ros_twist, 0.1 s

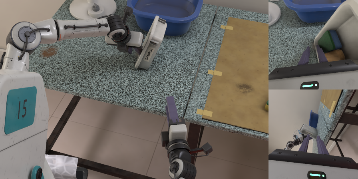R 591 249 52, 39 92 0, 0 0 -100, 32. L 629 571 29, 47 34 -81, 70 -71 11, 31. Camera 79 -492 1004, 33 63 -70, 89 -46 0

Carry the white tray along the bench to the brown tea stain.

right_twist: {linear: {x: 0.000, y: 0.000, z: 0.000}, angular: {x: 0.00, y: 0.00, z: 0.00}}
right_gripper: {position: 0.032}
left_twist: {linear: {x: 0.016, y: -0.012, z: -0.009}, angular: {x: 0.00, y: 0.00, z: 0.00}}
left_gripper: {position: 0.031}
